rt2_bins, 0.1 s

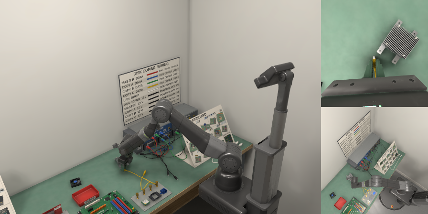R 647 315 21, 23 11 -97, 44 -90 0, 8. Base. Camera -664 1061 1189, 69 -57 -44, -65 -76 -4

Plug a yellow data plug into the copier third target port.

0 127 127 144 128 127 127 255 128 128 128
